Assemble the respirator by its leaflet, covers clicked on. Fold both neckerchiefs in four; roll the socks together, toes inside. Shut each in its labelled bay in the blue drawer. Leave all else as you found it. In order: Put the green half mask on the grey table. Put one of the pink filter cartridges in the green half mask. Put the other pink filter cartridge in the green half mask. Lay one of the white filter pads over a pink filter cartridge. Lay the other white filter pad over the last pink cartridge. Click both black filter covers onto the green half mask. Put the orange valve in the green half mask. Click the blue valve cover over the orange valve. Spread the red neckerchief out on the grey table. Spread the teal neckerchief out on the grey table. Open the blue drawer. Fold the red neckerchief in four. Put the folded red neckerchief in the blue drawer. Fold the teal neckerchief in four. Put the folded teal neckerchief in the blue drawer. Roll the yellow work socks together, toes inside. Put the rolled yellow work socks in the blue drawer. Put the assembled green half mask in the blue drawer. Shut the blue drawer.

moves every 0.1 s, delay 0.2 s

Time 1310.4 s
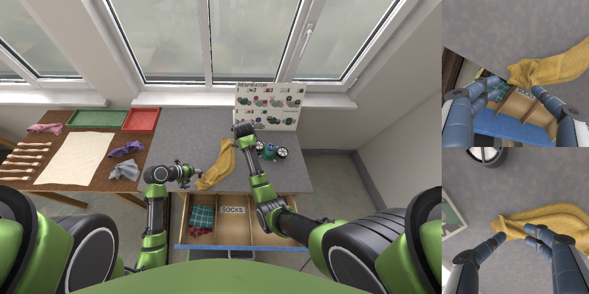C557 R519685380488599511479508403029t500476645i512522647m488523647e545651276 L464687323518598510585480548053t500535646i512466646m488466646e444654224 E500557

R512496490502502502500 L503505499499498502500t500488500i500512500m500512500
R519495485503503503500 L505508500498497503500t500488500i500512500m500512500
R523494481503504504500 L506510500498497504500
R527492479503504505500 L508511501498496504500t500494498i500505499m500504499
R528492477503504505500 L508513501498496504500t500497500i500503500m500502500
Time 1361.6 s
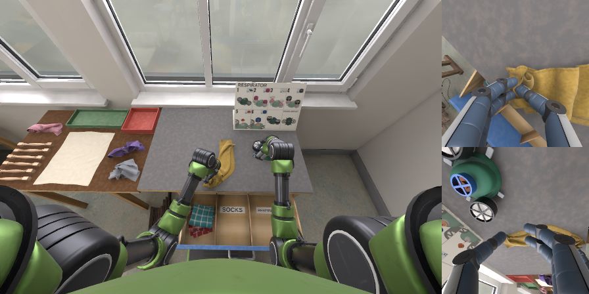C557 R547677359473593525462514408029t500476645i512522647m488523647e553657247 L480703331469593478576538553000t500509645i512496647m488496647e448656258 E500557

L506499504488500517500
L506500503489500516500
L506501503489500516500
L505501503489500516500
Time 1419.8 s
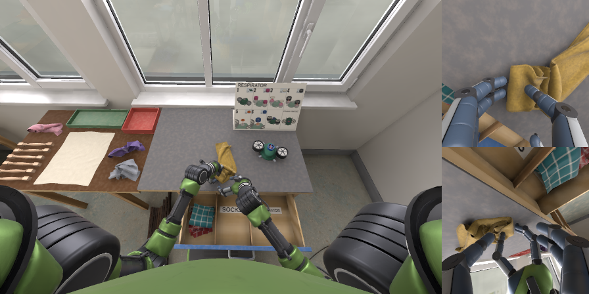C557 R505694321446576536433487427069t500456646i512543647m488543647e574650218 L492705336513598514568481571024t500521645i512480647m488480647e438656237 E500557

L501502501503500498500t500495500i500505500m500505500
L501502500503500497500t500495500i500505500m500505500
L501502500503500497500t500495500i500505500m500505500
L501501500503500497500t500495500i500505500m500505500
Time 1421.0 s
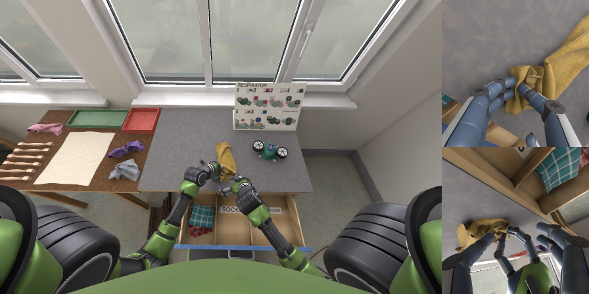C557 R505694321446576536433487427069t500456646i512543647m488543647e574650218 L493704338517597518567475570002t500512647i512493648m488493648e438656237 E500557

Lt500480492i500512494m500513493
Lt500480491i500514494m500515493
hold
hold
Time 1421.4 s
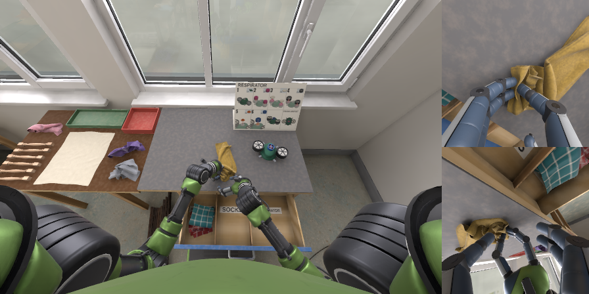C557 R505694321446576536433487427069t500456646i512543647m488543647e574650218 L494704338514598515568479571000t500510646i512494647m488493648e439656238 E500557

Li500514493
hold
L499500499
L498498497
L496496495499500500500
L495494493
L494493493499500501500
L493494491498500502500
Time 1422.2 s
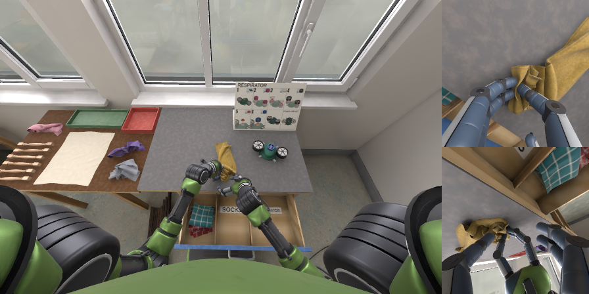C557 R505694321446576536433487427069t500456646i512543647m488543647e574650218 L493704337514598515568480571000t500510646i512494647m488493648e438656237 E500557

L492494491497500502500
L491494490497500503500
L491495490496500503500
L492495491496500504500
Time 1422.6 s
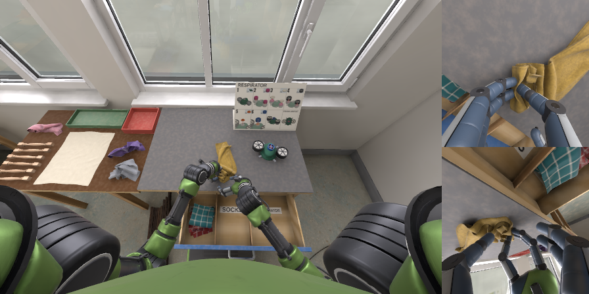C557 R505694321446576536433487427069t500456646i512543647m488543647e574650218 L490702334512599512568483571000t500510646i512494647m488493648e438656236 E500557

L493497493
L496498495498500502500
hold
hold
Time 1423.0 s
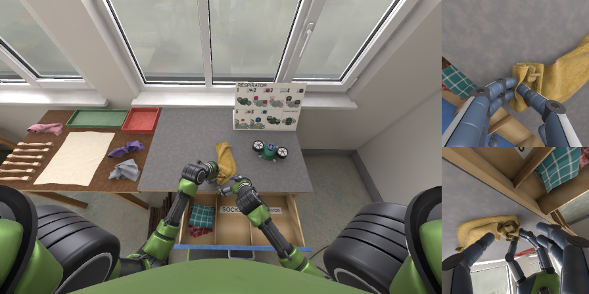C557 R505694321446576536433487427069t500456646i512543647m488543647e574650218 L488700332508599508568488572000t500510646i512494647m488493648e438656235 E500557

hold
hold
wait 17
L503497503495499505500
L505493506491499510500
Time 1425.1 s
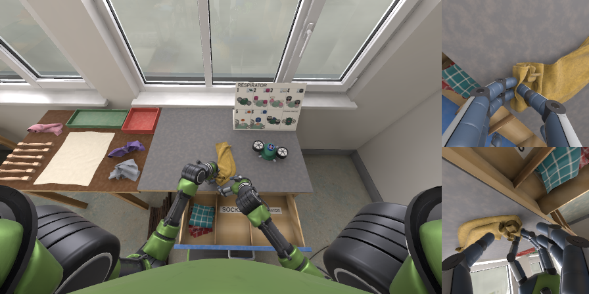C557 R505694321446576536433487427069t500456646i512543647m488543647e574650218 L487700331508599508568489572000t500510646i512494647m488493648e438656235 E500557

L508491509487499513500
L508492509486499513500
L509493511485499513500
L510495512485500514500
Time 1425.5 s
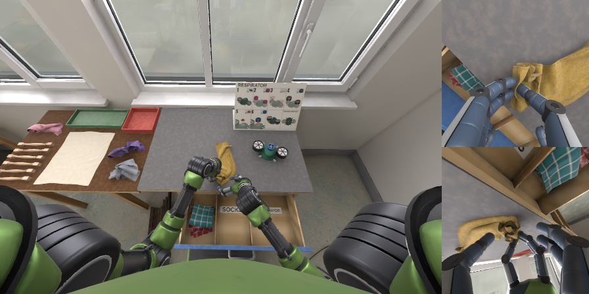C557 R505694321446576536433487427069t500456646i512543647m488543647e574650218 L489698333495600495568507573000t500510646i512494647m488493648e443657247 E500557

L512496513485500514500
L512497513485500514500
L512498513485500514500
L512500513485500514500
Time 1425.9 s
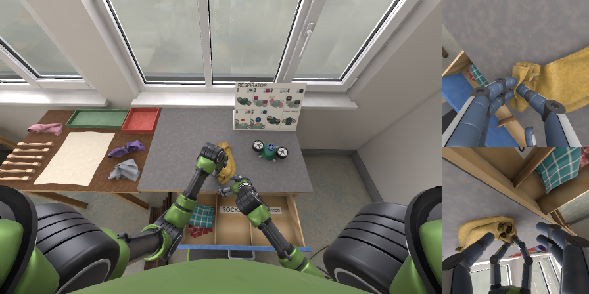C557 R505694321446576536433487427069t500456646i512543647m488543647e574650218 L492697337479595478565530570000t500509646i512494647m488493648e452655263 E500557

L511501512486500513500
L511503512487500513500
L509504511488500512500
L508505510489500511500
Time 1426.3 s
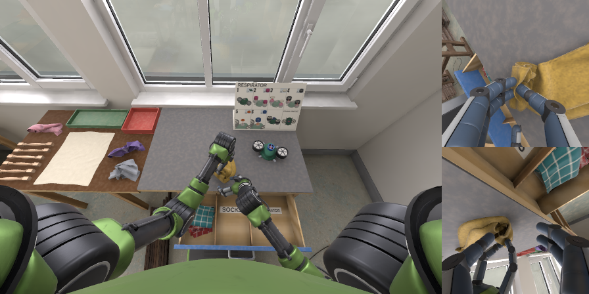C557 R505694321446576536433487427069t500456646i512543647m488543647e574650218 L496698341465585462558552563000t500509646i512494647m488493648e461649278 E500557

L507505508490500509500
L506505507491500508500
L505506505493500506500
L503506504495500505500
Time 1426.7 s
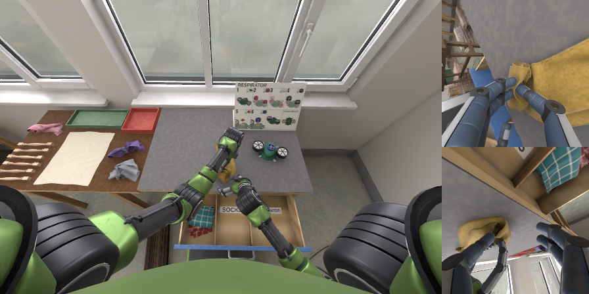C557 R505694321446576536433487427069t500456646i512543647m488543647e574649217 L498699344455575451550566555000t500509646i512494647m488493648e469642288 E500557

hold
hold
L500501499
hold
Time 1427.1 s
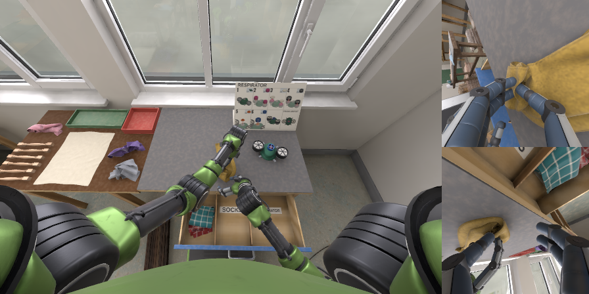C557 R505694321446576536433486427069t500456646i512543647m488543647e574649217 L499701345452570448547571552000t500509646i512493647m488493648e472639293 E500557

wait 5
R495499502
R490499505499499500500
R486499509
R484500512
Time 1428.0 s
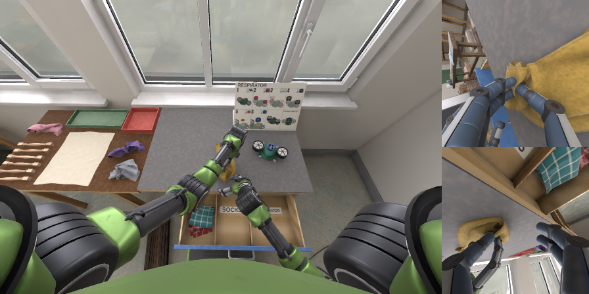C557 R504694321446576536433486427069t500456646i512543647m488543647e573650219 L499701345452571448547571552000t500509646i512493647m488493648e472639293 E500557

R483502513500500500500
R483504512
R486506510 L499499499
R490508507
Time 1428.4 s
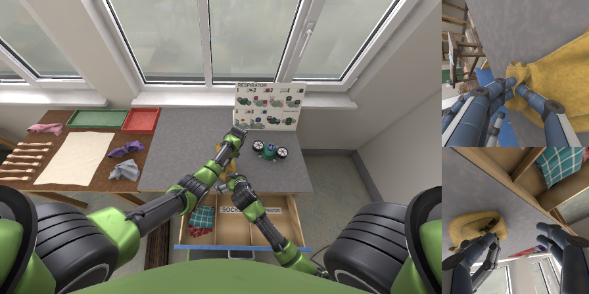C557 R499695325445576535433486427069t500456646i512543647m488543647e570652225 L499701345452571448547571552000t500509646i512493647m488493648e472639293 E500557

R494510504
R497510502
R498508500
hold
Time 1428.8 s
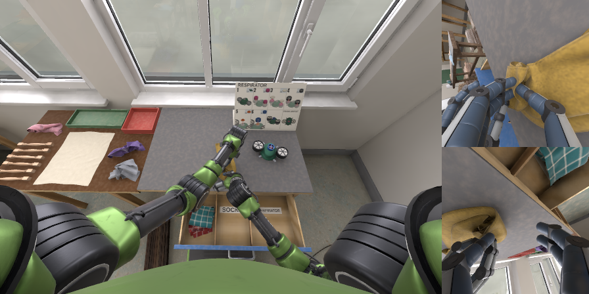C557 R496698328445576535433486427069t500456646i512543647m488543647e568653227 L499701345452571448547571552000t500509646i512493647m488493648e472639292 E500557

hold
hold
hold
R500502500
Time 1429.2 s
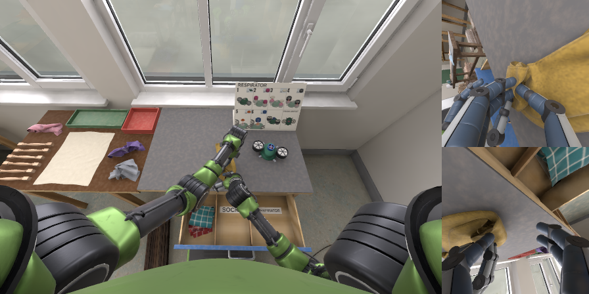C557 R496699328445576535433486427070t500456645i512543647m488543647e568653227 L499701345452571448547571552000t500509646i512493647m488493648e472639293 E500557

R500504500
R500505500
R500505499
R499505499
R499505499
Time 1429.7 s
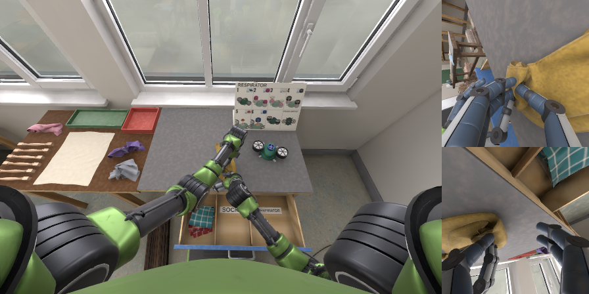C557 R496701328445576535433486427070t500456645i512543647m488543647e568653227 L499701345452571448547571552000t500509646i512493647m488493648e472639293 E500557

R499504499
R500504499
Rt500499500
R500504499
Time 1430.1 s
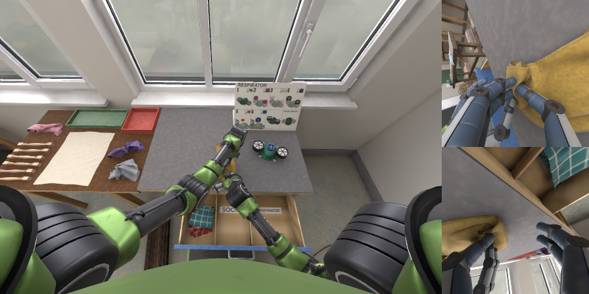C557 R496702328445576535433486427069t500456645i512543647m488543647e568653227 L499701345452571448547571552000t500509646i512493647m488493648e472639293 E500557

R499499499500500500500
R499499499
hold
hold
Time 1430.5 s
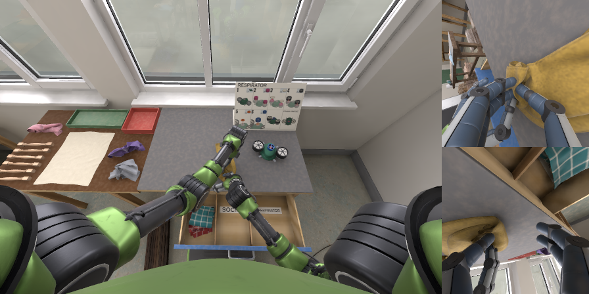C557 R496702328446576536433487427070t500456645i512543647m488543647e568653228 L499701345452571448547571552000t500509646i512493647m488493648e472639293 E500557

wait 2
L499499499504500496500i500514494m500514493
L499499499507500492500t500492495i500506496m500506496
L498499498511500489500t500506498i500492498m500492498
L498498498514500487500t500516500i500484499m500484499
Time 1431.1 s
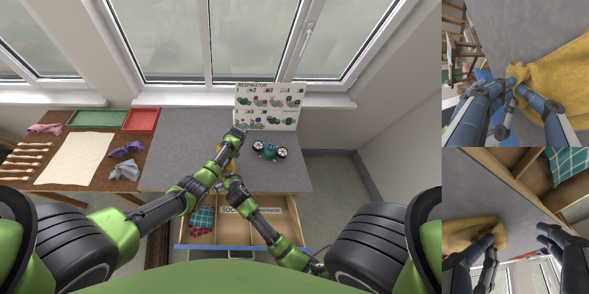C557 R496702328445576536433486427070t500456645i512543647m488543647e568653227 L499701345454574451550567555000t500509646i512493648m488493648e470641290 E500557

L499498498515500486500t500517501i500482500m500482500
L499497499516500485500i500488500m500488500
L500498499517500485500t500504500i500495500m500495500
L500498500517500484500
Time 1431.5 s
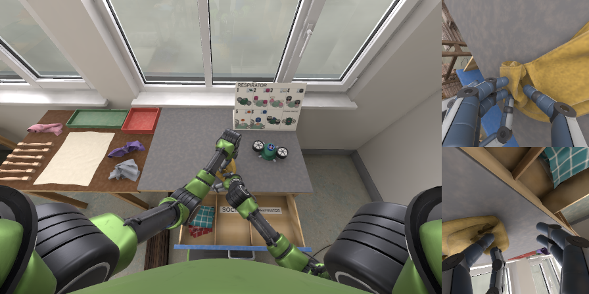C557 R496702328445576536433486427070t500456645i512543647m488543647e568653227 L500701345467588464559548564031t500525645i512477646m488477646e463648280 E500557

L500498500517500484500
L500497500517500484500
L500498500517500485500
L500498500516500485500
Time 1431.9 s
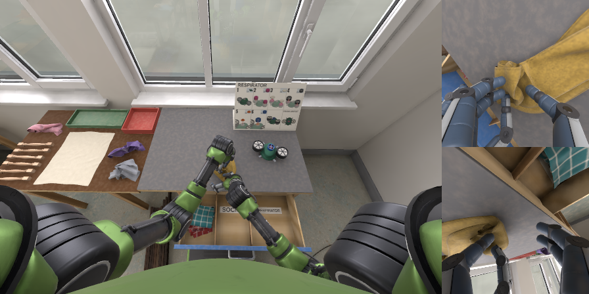C557 R496702328445576536433486427070t500456645i512543647m488543647e568653228 L500701346485597483566523572032t500525645i512476646m488476646e455653268 E500557

L500497500515500486500
L500497500514500487500
L501497500512500489500
L501497501510500491500
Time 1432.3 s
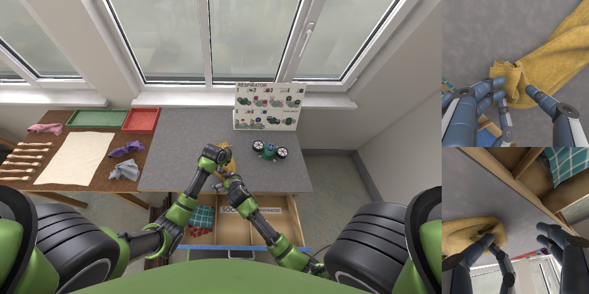C557 R496702328445576536433486427070t500456645i512543647m488543647e568653228 L501700347501600501568498573032t500525645i512476646m488476646e448656258 E500557

Rt500499501 L501497501508500493500
L501498500506500495500
hold
L500499499502500498500i500501501
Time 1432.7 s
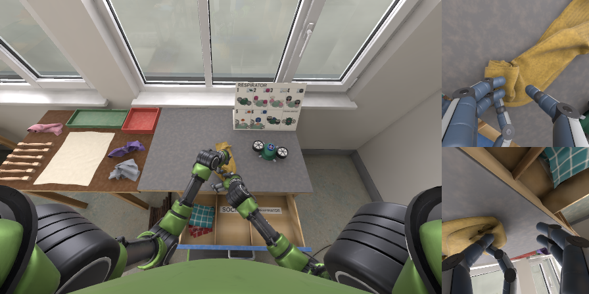C557 R496702328446576536433486427071t500455646i512543647m488543647e568653228 L502699348510599511567485573032t500525645i512476646m488476646e445656252 E500557

hold
hold
Rt500500499
hold
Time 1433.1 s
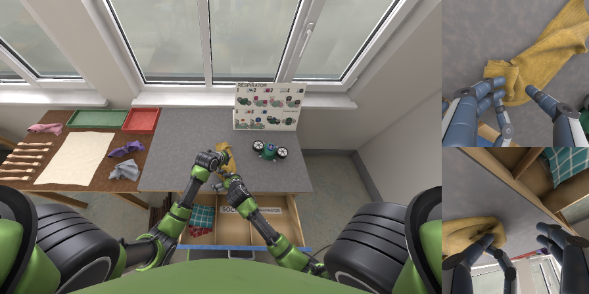C557 R496702328446576536433486427070t500455645i512543647m488543647e568653228 L502699348512598513567482572032t500525645i512476647m488476646e445656251 E500557

Rt500500499
R500498499 L500500499502500499500i500501499
R500495499 L500501499504500497500
R502491498499501501500t500501500 L500501498507500493500i500501499
R505487497 L499500497510500491500
R511484497 L498499497513500488500
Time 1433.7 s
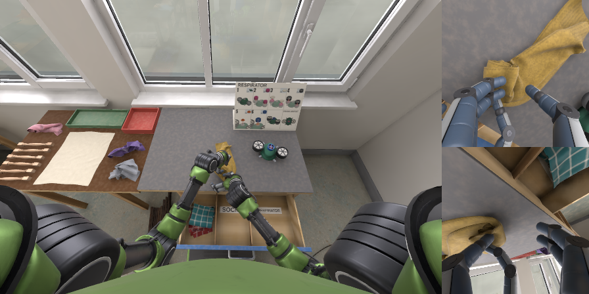C557 R496701328445576536433486427070t500455645i512543647m488543647e568653227 L502699348515597517566477572032t500525645i512477646m488476646e444656249 E500557

R517483496500500500500 L498498497514500487500
R522485497 L498498498515500486500
R526488499 L500497499515500486500
R527491502 L500497501515499486500i500499500
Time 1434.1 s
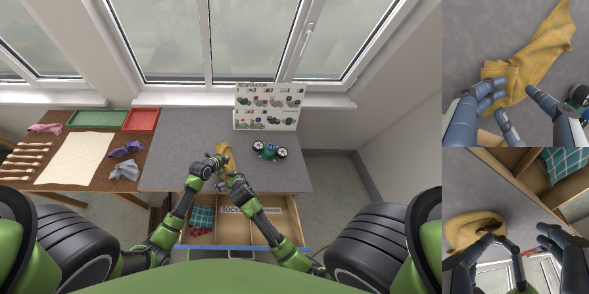C557 R501696327445576535433485427070t500456645i512543647m488543647e569652224 L502698347529591531562458566032t500525645i512477646m488476646e440656240 E500557

R527494504 L501498503515499487500
R523496507 L502499505513499488500
R519498509 L503499506511499490500
R515499509 L503499507509499492500
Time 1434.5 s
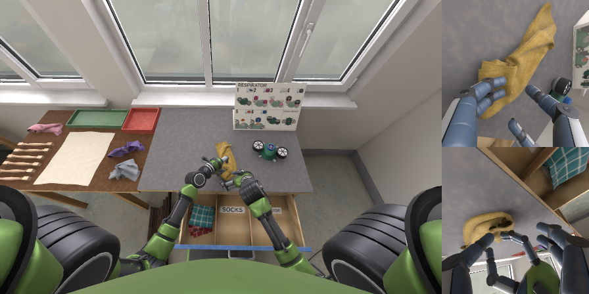C557 R510693329445576535433485427070t500456645i512543647m488543647e567651219 L503697349542579545553438558032t500525645i512476646m488476646e437655234 E500557

R512500509 L504499508507500494500i500500501
R509500508 L505499509506500495500m500500501
R506500506 L505499508504500496500
R504499505 L504499506
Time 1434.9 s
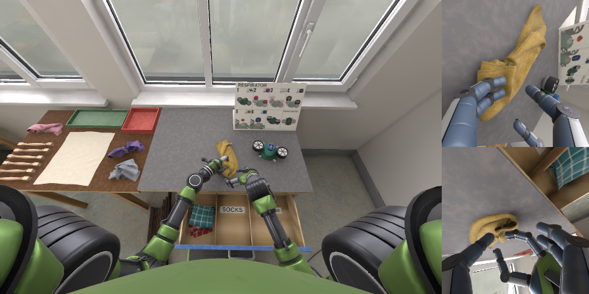C557 R515693332445576535433485427070t500456645i512543647m488543647e564652219 L504697352548570553547428552032t500525645i512476647m488476647e438656234 E500557

R503499503 L504499505i500499500
hold
R501500500 L502500502501500500500
L500500500m500500499
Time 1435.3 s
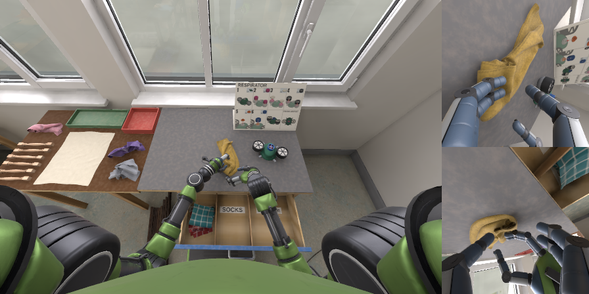C557 R516693333445576535433485427070t500456645i512543647m488543647e562652219 L505697354549569554546427551032t500525645i512476647m488476647e438656236 E500557

hold
hold
hold
R496499502
R491498505501499499500 Li500500499
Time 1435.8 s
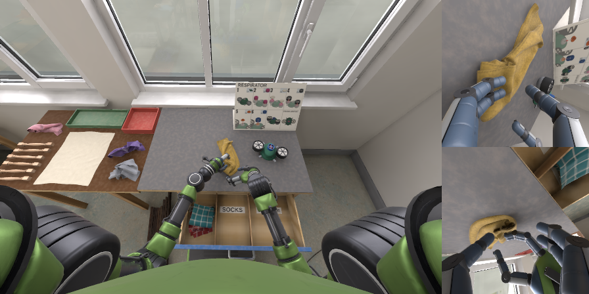C557 R516693333445576535433485427070t500456645i512543647m488543647e562652219 L505697354549568554546427550032t500525645i512476647m488477646e438656236 E500557

R484499509
R480501511 Lm500499500
R479503513
R479505513
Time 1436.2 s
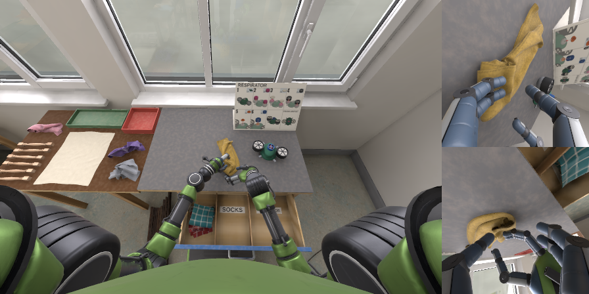C557 R513693336446576536433487427070t500456645i512543647m488543647e562653223 L505697354549568554546427550032t500525645i512476646m488477646e438656236 E500557

R482508511 Li500499501m500499501
R487510508
R492511505
R496510502
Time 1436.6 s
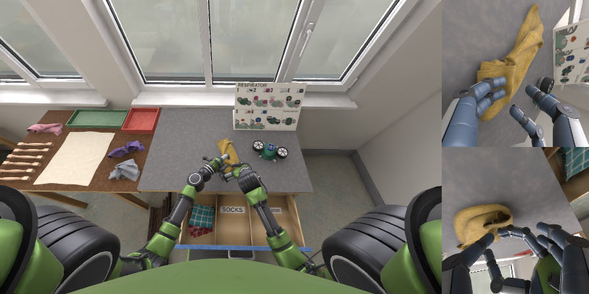C557 R506695340446576536433487427070t500456645i512543647m488543647e561655229 L505697354549568554546427550032t500525645i512476646m488476647e438656236 E500557

R498506501
Rm500499500
R500501499
hold
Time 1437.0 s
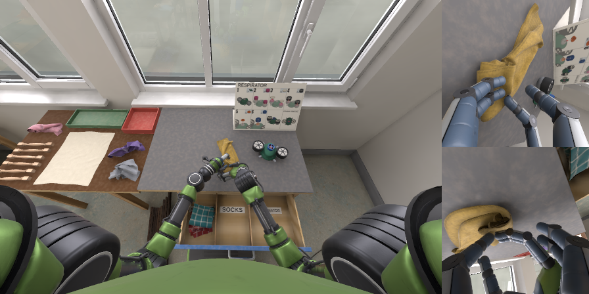C557 R505698341446576536433486427070t500456645i512543647m488544647e561655231 L505697354549568554546427550032t500525645i512476647m488476647e438656236 E500557

hold
Li500501500
hold
R500502500
R501504500500500501500 Lm500500499
R501506500
R500507499 Li500499500
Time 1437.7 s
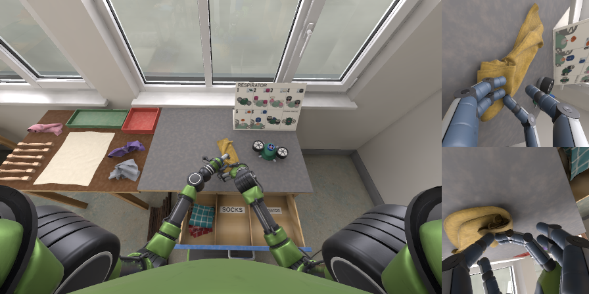C557 R505699341446576536433486427070t500456645i512543647m488543647e561655231 L505697354549568554546427550032t500525645i512477647m488476647e438656236 E500557

R500506499 Lm500499500
R500505499
R500504499
R500504499500501500500t500500501 Lm500499501
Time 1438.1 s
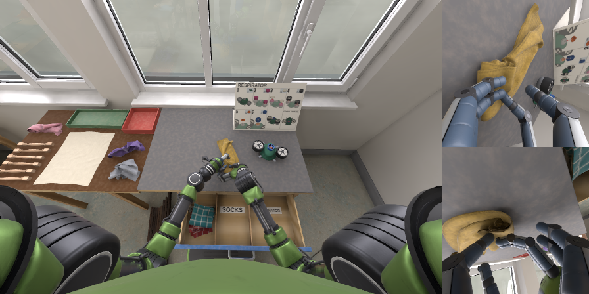C557 R505701341445576535433486427070t500456645i512543647m488543647e561655230 L505697354549568554546427550032t500525645i512476647m488476646e438656236 E500557

R500504499
R500504499
Rt500499500
Lm500501500
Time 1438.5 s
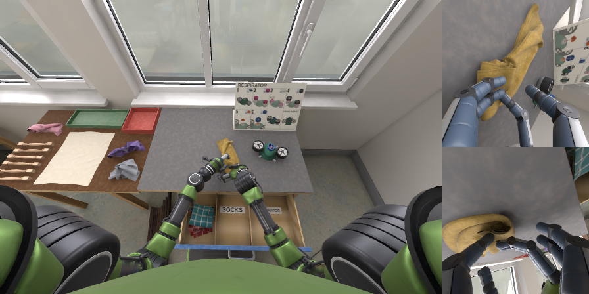C557 R505703341445576536433486427069t500456646i512543647m488543647e561655230 L505697354549568554546427550032t500525645i512476647m488476647e438656236 E500557

R500499499
hold
hold
hold
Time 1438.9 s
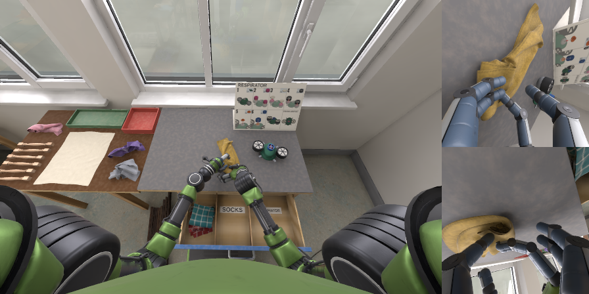C557 R505703341445576536433486427070t500456646i512543647m488543647e561655230 L505697354549568554546427550032t500525645i512476647m488476647e438656236 E500557

Rt500499500
Lm500499500
L500498499500499500500
L501495499499496501500
L500491498498495501500
L498488496497496502500
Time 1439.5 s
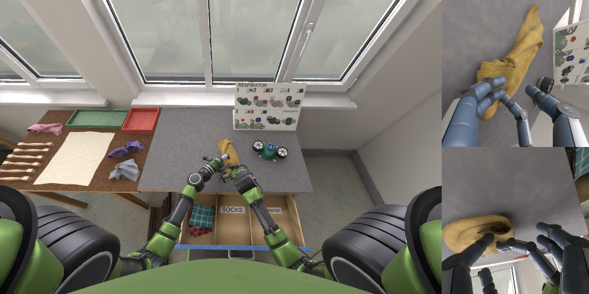C557 R505703341445576536433486427070t500456646i512543647m488543647e561655230 L505697354548569554546427551032t500525645i512476647m488476647e438656236 E500557

L495489492496498503500
L491493488496499504500
L489498484496500504500
L488504482496500504500
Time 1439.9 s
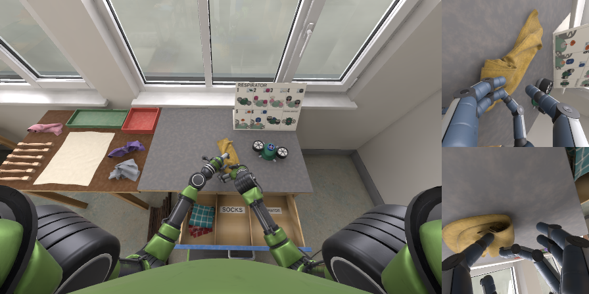C557 R505703341445576536433486427070t500456646i512543647m488543647e561655230 L504693352544572553546431556032t500525645i512476647m488476647e437655234 E500557

L489508484496500503500
L492513486496500503500
L495517490m500499500
Rm500496500 L498519493497500502500
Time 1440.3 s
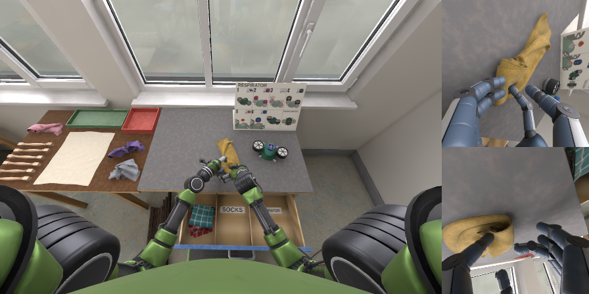C557 R505703341446576536433486427072t500456646i512543647m488547647e561655230 L500695347541576550548435559030t500525645i512476647m488479646e435655230 E500557

Rm500494500 L500520495498500502500m500492501
L502517496m500487502
Rm500494499 L503515497m500483503
Rm500494498 Lm500479503
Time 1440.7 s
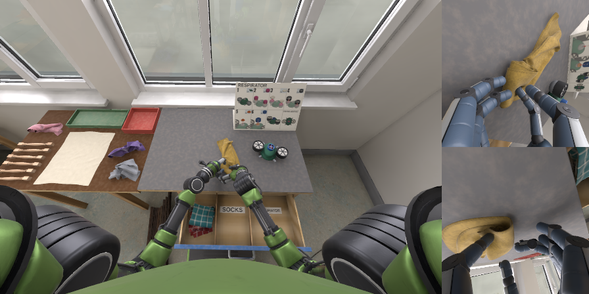C557 R505704341448577537433490426071t500456645i512543647m488545648e562655230 L499699346539579547550439562026t500525645i512476647m488489644e436655230 E500557

Lm500477503
Rm500494497 Lm500474503
Rm500493497 Lm500472503
Rm500492497 L505508495m500471503
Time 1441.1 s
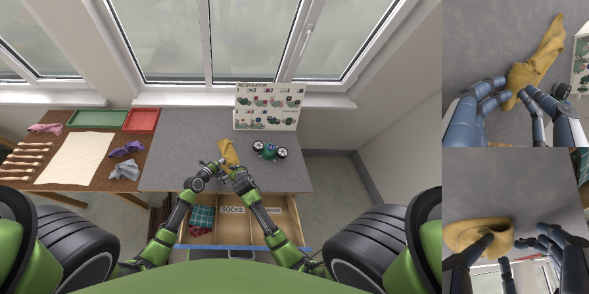C558 R502707336448577537434492425072t500456645i512543647m488546648e559657226 L496703343538580546550440563027t500525645i512476647m488486645e434658227 E500557

Rm500490497 Lm500471502
Rm500489497 L504504494m500471502
Rm500487497 L503499494m500471501
Rm500485497 L503495494m500472501
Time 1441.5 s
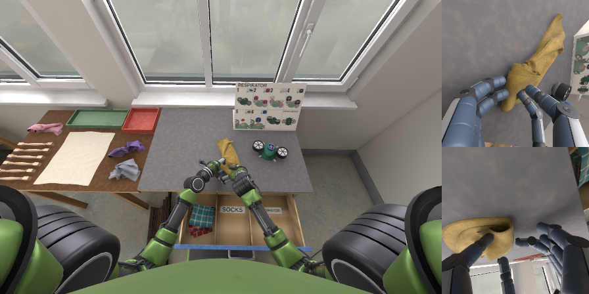C558 R502707336449577537434492425073t500455645i512543647m488549647e560657227 L496702343537580547550440563030t500525645i512476647m488480646e434658227 E500557

Rt500501501m500482497 L503492495m500473501
Rm500480497 L503491495
Rt500502500m500477497 L502492495m500479500
Rm500475497 L501495495m500483500
